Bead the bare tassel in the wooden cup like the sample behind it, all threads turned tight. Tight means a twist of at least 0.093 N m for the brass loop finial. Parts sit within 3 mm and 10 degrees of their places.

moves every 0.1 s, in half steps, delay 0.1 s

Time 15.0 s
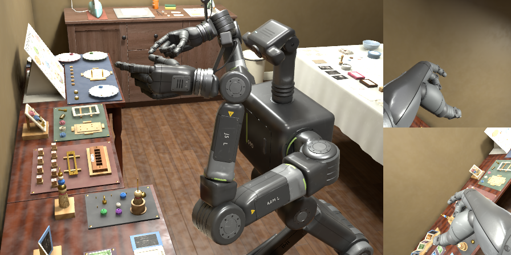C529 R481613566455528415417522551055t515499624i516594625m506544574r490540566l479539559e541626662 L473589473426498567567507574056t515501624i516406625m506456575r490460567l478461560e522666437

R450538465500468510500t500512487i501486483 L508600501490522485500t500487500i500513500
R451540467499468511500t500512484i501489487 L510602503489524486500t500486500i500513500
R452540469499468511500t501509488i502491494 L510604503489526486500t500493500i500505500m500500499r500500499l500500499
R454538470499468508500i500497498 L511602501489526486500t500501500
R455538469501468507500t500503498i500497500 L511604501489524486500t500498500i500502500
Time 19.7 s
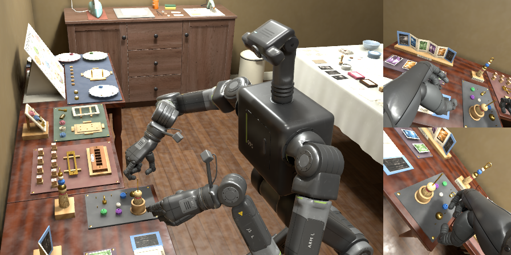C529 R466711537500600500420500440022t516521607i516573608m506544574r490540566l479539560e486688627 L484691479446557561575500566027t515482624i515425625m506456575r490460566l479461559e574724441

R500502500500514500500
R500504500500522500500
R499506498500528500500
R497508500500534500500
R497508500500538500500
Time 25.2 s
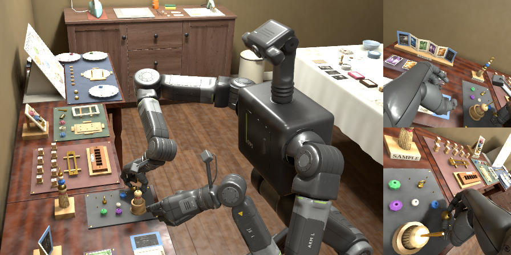C529 R461721535500600500419500558010t517529607i518563608m506544567r490541559l479540553e467651593 L484691479446557561575500566027t515482624i515425625m506456575r490460566l479461559e574724441

R531406455502476499500e519388462
R531408455502478499500e524402469
R523426459500482500500t500503498r499501499e520432474
R512452460500488500500
R502476470500492500500
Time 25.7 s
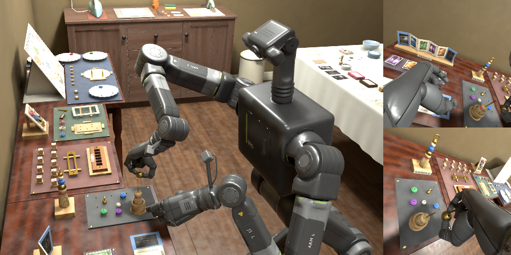C529 R468700524500600500410500543010t517529607i518563608m506545565r490542558l479541552e471627585 L485691479446557561575500566027t515482624i515425625m506456575r490460566l479461559e574724441

R499490483
hold
R501498502
hold
hold
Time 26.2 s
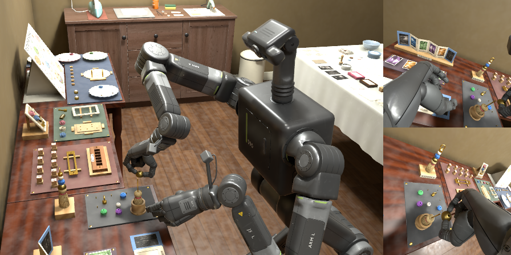C529 R468697520500600501408500539010t517529607i518563608m506545565r490542558l479541552e472625582 L484691479446557561575500566027t515482624i515425625m506456575r490460566l479461559e575724441

hold
hold
R502500503
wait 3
R498496494
R495496487
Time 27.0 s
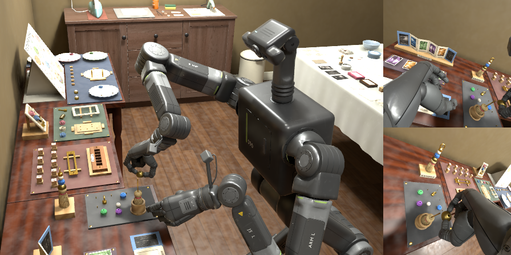C529 R468697520500600500408500539010t517529607i518563608m506545565r490542558l479541552e472626582 L484691479446557561575500566027t515482624i515425625m506456575r490460566l479461559e575724441

R492496483
R493498485
R495500491
R500504497
R501508502
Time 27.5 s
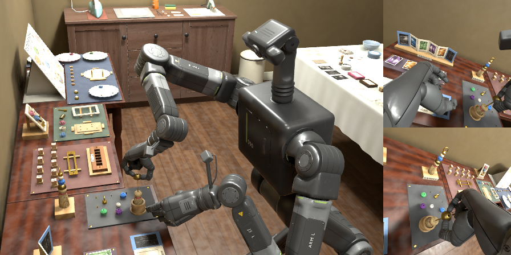C529 R466697517500600501408500539010t517529607i518563608m506545565r490542558l479541552e472626580 L484691479446557561575500566027t515482624i515425625m506456575r490460566l479461559e575724441

R501508502
R501508502
R501508502
R501510502
R501512502
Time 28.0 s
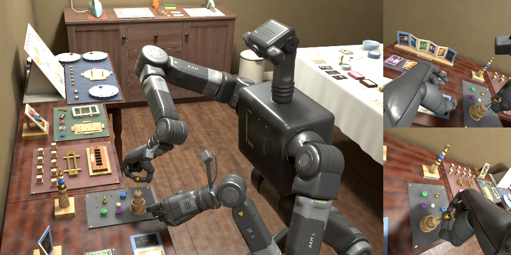C529 R466700517500600500408500539010t517529607i518563608m506545565r490542558l479541552e472627579 L484691479446557561575500566027t515482624i515425625m506456575r490460566l479461559e575724441

R503518500
R501526502
R501532502
R501532502
R502526503
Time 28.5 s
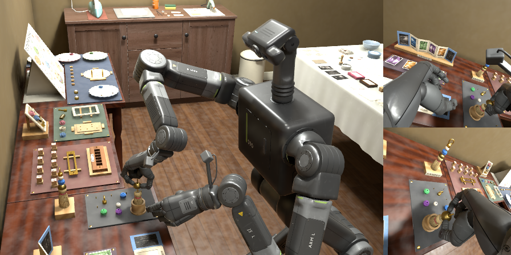C529 R466706517500600501408500539010t517529607i518563608m506545565r490542558l479541552e471631578 L484691479446557561575500566027t515482624i515425625m506456575r490460566l479461559e575724441

R501522502
hold
R503504500
hold
hold
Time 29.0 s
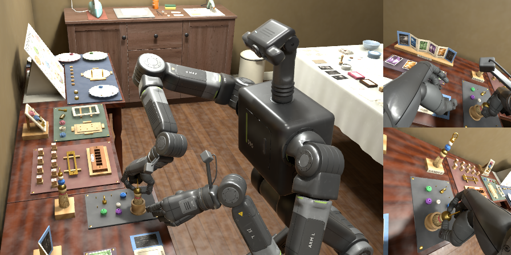C529 R466710516500600500408500539010t517529607i518563608m506545565r490542558l479541552e470634577 L484691479446557561575500566027t515482624i515425625m506456575r490460566l479461559e575724441

Rt499502499i500497501
Rt500496507i498506510m500500501
Rt499483516i497523518m500499504r500500502l500500501
Rt494467516i496534514m500500506r500497503l501499502
Rt498466509i500531505m500500506r500498506l501498505
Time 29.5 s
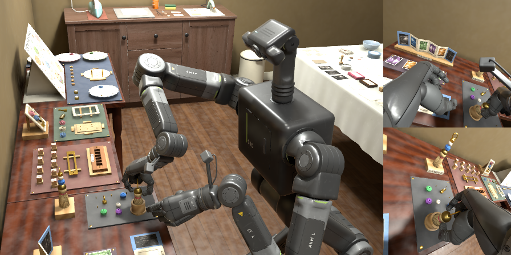C529 R466710516500600500408500539027t517519619i515579624m506544567r490542559l478541553e470634577 L484691479446557561575500566027t515482624i515425625m506456575r490460566l479461559e575724441

Rt501476501m500500506r500500504l500499503
Rt502489498r500500504l500500502
Ri500505499l500500502
Rr500500502
Rr500500502
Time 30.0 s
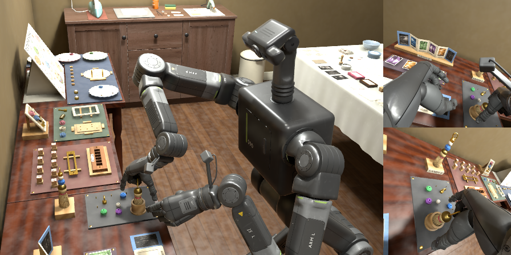C529 R466710517500600500408500539071t515489623i515606624m506544574r490540565l479539558e470634577 L484691479446557561575500566027t515482624i515425625m506456575r490460566l479461559e575724441

R502498506t500509502i500491502l500500502
R506494521t500515502i500488502
R510492535497502500500t500517501i500489501
R508494542491502505500t500512500i500490500
R499500541483504508500t500510500i500489500
R490506536476504511500t500512500i500489500
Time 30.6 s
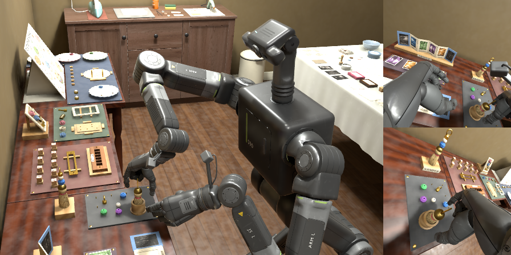C529 R467709522499600498408500540047t515506624i515592625m506544574r490540566l478539560e470633582 L484691479446557562575500566027t515482624i515425625m506456575r490460566l479461559e575724441

R486510531471506512500t500514500i500489500
R484512528468506515500i500489500
R480512526467508516500t499500500i500495500
R477512526467508516500t500502499i501495499m500500499r500500499l501500499
R479512524470506516500t500499500i500497500m500499500l501500500
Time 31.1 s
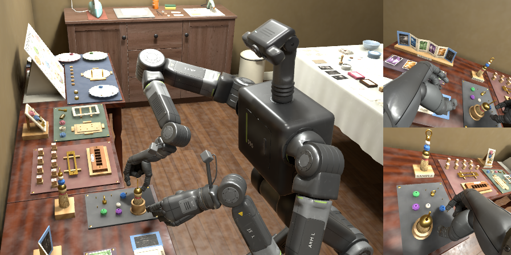C529 R463712528487596474411500545025t515520625i515575626m506544574r490540566l478539560e469637598 L484691479446557561575500566027t515482624i515425625m506456575r490460566l479461559e575724441

R479514524470506516500t500503500i500495500
R480514523470506516500t500499500i499500500m500500501
R480514523470506516500t500505499i500495499m500500499l500500499
R484516518474506515500t500502500i500498500m500501500l500499500e507530535
R487520510481504512500t500502500i500497500l500500499
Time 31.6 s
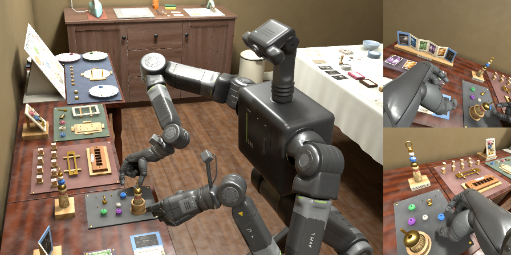C529 R457715533474585453413500549022t515520624i515572625m506543574r490540566l479539560e471646612 L484691479446557561575500566027t515482624i515425625m506456575r490460566l479461559e575724441

R490522503491502507500t500505499i500494499m500500498r500501498l500500498
R494514499t500501500i499500500m500500501r500500501l500500501
Rt500503500i500497500m500500501r500500501l500500501
Rt500498501i500503501
hold
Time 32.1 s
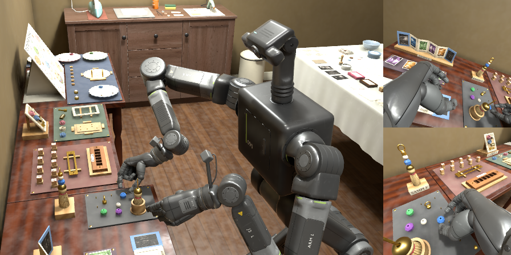C529 R454719534467577445414500551016t515525624i515568625m506543573r490540565l479539559e472650614 L484691479446557561575500566027t515482624i515425625m506456575r490460566l479461559e574724441

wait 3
R502498499
hold
hold
R500500497
R497506492
R495514487
R493516488
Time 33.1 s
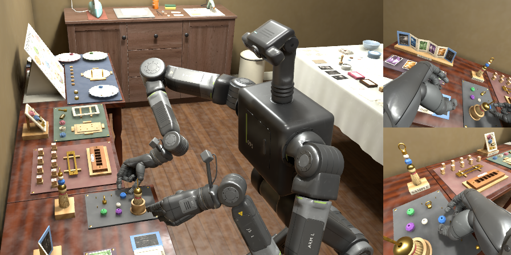C529 R453720533467577445414500551018t515524624i515570626m506544574r490540566l478539559e471651613 L484691479446557561575500566027t515482624i515425625m506456575r490460566l479461559e574724441

R495516491
R499512496
R502512499
hold
hold
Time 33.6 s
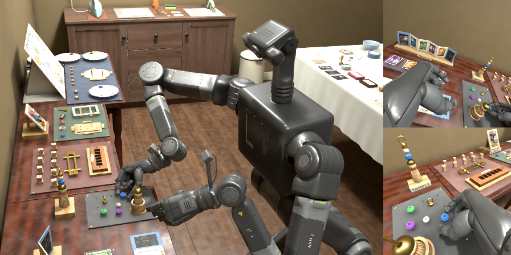C529 R452724531467577445414500551018t515524624i515570626m506544574r490540566l478539559e470653610 L484691479446557561575500566027t515482624i515425625m506456575r490460566l479461559e574724441

hold
Rt500506500i500494500
hold
Ri500494500
Rt499505500i500494500
Rt499504500i500494500
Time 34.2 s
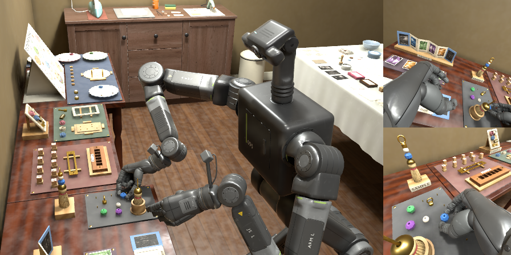C529 R452724532467577445414500551010t516529624i515564626m506544574r490540566l478539559e470653610 L484691479446557561575500566027t515482624i515425625m506456575r490460566l479461559e574724441

Rt499504500i500493500
Rt500503498i501495498
Rt500508497i501491496m500500497r500500497l500500498
R500496500t500506498i501495498l501500497
R502488499i501496499m500500497r500500497
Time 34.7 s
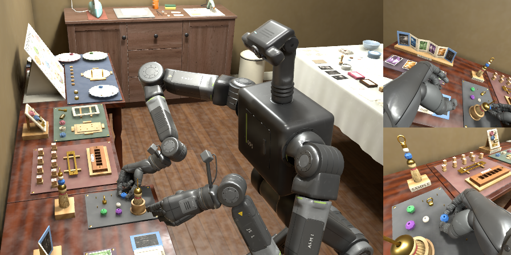C529 R452724532467577445414500551007t515530624i515560625m506544574r490540565l478539559e470653610 L484691479446557561575500566027t515482624i515425625m506456575r490460566l479461559e574724441

R502480499m500500497r500500497l501501497
R503476500t501505499m500500497
R504470499
R509460498m500500497r500501498l500501499
R519444492
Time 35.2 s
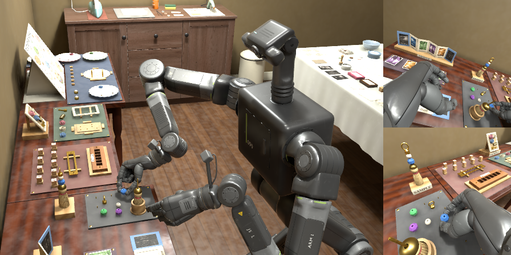C529 R453719531467577445414500551007t515530624i516561626m506544569r490540561l479540555e471651611 L484691479446557561575500566027t515482624i515425625m506456575r490460566l479461559e574724441

R536432484e499462486
R550424479e496456472
R556422477t501505499r500501500e496454465
R554424475t502507499i501493498r500501499l500500499e496458462
R550426476t502508498i501492497m500500498r500501498e499456460
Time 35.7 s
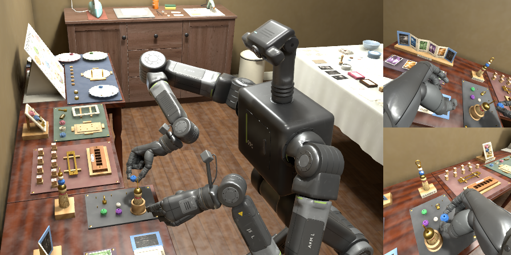C529 R463702527467577445414500551007t515530624i516561626m506544567r490541560l479541554e470642607 L484691479446557561575500566027t515482624i515425625m506456575r490460566l479461559e574724441

R537442476t502509498i501491497l500500498e500460462
R520462474t501508498i501493498m500500497r499501498l500501498
R507480477t500506498i500494498m500501498
R500492487t500505499i500496499m500501500
Rt500504499m500500502r500500501l501499501
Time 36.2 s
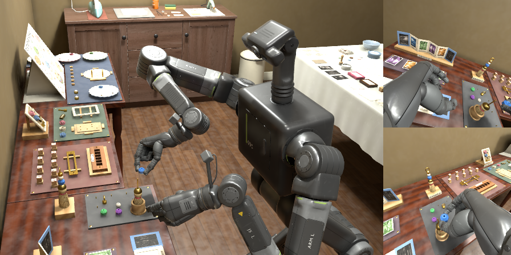C529 R469691521467577445414500551007t516531624i515561625m507545564r490543557l478542552e470634598 L484691479446557561575500566027t515482624i515425625m506456575r490460566l479461559e574724441

Rr500499502
Rm500499502l501499502
hold
hold
R497500492
R490502485
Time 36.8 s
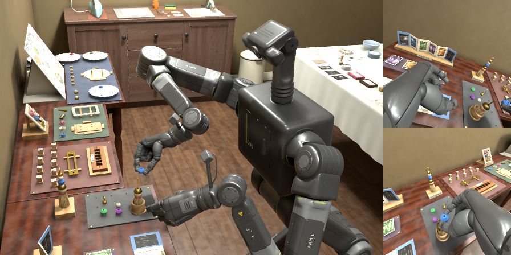C529 R469691521467577445414500551007t516530624i515561626m507544566r490542559l479541554e470634598 L484691479446557561575500566027t515482624i515425625m506456575r490460566l479461559e574724441

R488502479
R490502480
R494504489
R499506496
R501508502
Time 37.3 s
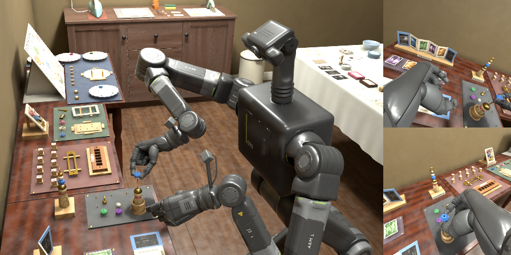C529 R466693517467577445414500551007t516530624i515561626m507544566r490542559l479541554e470635595 L484691479446557561575500566027t515482624i515425625m506456575r490460566l479461559e574724441

R501508502
R501508502
R501508502
R501510502
R501514502
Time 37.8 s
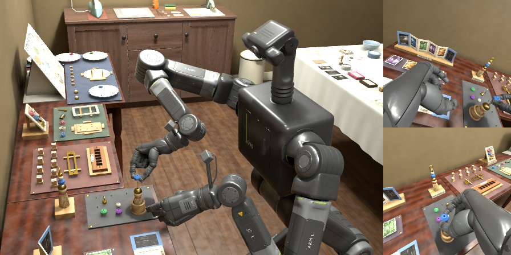C529 R466695517467577445414500551007t516530624i515561626m507544566r490542559l479541554e469636594 L484691479446557561575500566027t515482624i515425625m506456575r490460566l479461559e574724441

R503520500
R503526500
R501528502
R501524502
R501514502
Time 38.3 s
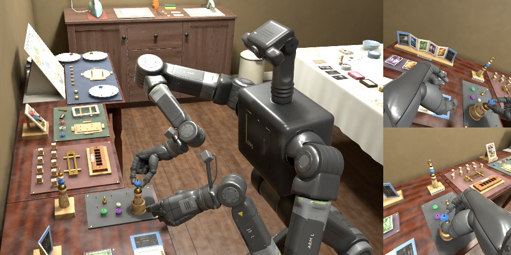C529 R466701517467577445414500551007t516530624i515561626m507544566r490542559l479541554e468640593 L484691479446557561575500566027t515482624i515425625m506456575r490460566l479461559e574724441

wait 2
R503498500
hold
Rt500502499i500497499
Rt500501500i500499500
Rt500499500i500501500
Rt500498500i500502500
Rt500498500i500502500
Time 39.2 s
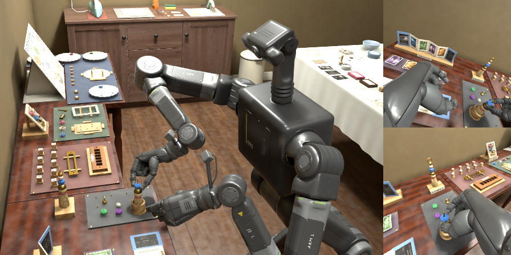C529 R466703517467577445414500551008t516530624i515562626m507544566r490542559l479541554e468641592 L484691479446557561575500566027t515482624i515425625m506456575r490460566l479461559e574724441

Rt500497500i499503500
Rt500498500i500504500m500500502r500500502l500500502
Rm500500505r500499504l500499504
Rm500500505r500499505
Rm500500505r500498503l501499503
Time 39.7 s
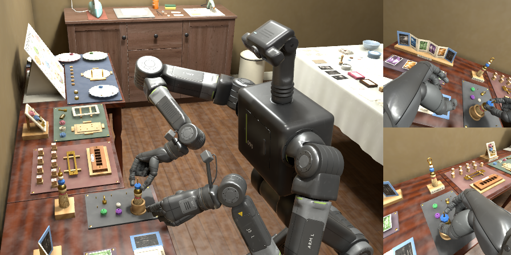C529 R466703517467577445414500551014t515526624i515567626m507544568r490541561l478540556e468641592 L484691479446557561575500566027t515482624i515425625m506456575r490460566l479461559e574724441

Rm500500502r500500502l500500502
Rm500500502r500500502
R504496512l500500501
R511492530
R504490540500494500500
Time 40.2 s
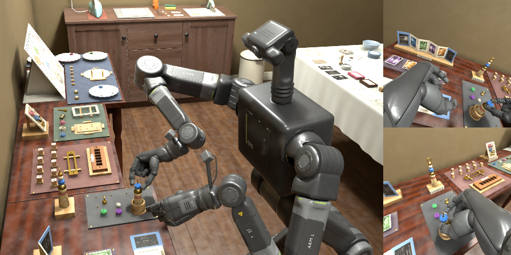C529 R467702518467577445414500551014t515526624i515567626m507543573r490540566l478539559e468641593 L484691479446557561575500566027t515482624i515425625m506456575r490460566l479461559e574724441

R487492538500482500500
R463496531499470498500
R446502525499462498500e538494620
R438510515498460501500e541502608 Le502500503
R442522507498460501500e534520582
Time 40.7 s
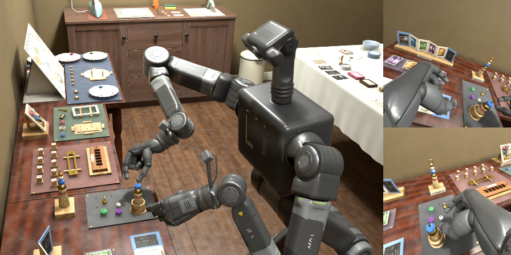C529 R461702525478577440406501535014t515526624i515567626m507543574r490540566l478539559e473640614 L484691479446557561575500566027t515482624i515425625m506456575r490460566l479461559e574724441

R453542499498468501500e519540554
R467568490e497558510
R476572483
R488564481500500500500
R496538488
